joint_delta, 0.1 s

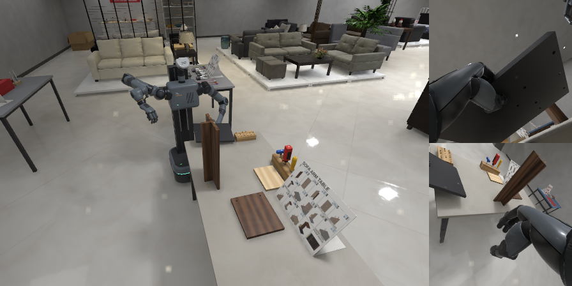R joints 27 125 -15 117 136 -51 -18, 497 -342 1018, 2 0 -100, 82 58 2, 45, tips 17 16 124, 26 78 124, 6 78 124, -15 78 121. L joints -15 50 -37 109 -127 -66 154, 428 155 813, 98 -19 -2, -2 -1 -100, 11, tips 19 -34 122, 25 -62 125, 6 -60 125, -14 -59 120. Torso joints 511. Base. Camera 2069 -386 1799, -79 27 -56, 34 94 -1

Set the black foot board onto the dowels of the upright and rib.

R504504495501504502497500t500500500i500500500r500500500 L504497499496493491502489t506459476i498530484m500515491r501507497 B500500500
